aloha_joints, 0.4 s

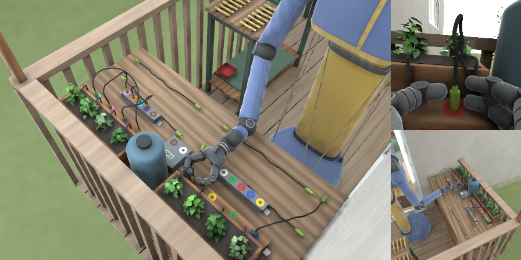R joints 9 14 -34 82 31 -4 108, 911 -146 909, 100 0 -3, 0 -100 1, 24, tips 0 -24 158, 15 23 160, -15 23 161. Torso joints 943. Base. Camera 1377 342 2195, -41 -41 -81, -70 71 0
[0.160, 0.246, -0.594, 1.437, 0.536, -0.064, 1.878, 0.16, 0.000, -0.024, 0.158, 0.015, 0.023, 0.160, -0.015, 0.023, 0.161, 0.943, 0.000, 0.000, 0.000]

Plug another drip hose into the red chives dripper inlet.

[0.157, 0.241, -0.590, 1.426, 0.534, -0.049, 1.897, 0.12, 0.000, -0.023, 0.158, 0.015, 0.014, 0.160, -0.015, 0.021, 0.160, 0.942, 0.000, 0.000, 0.000]
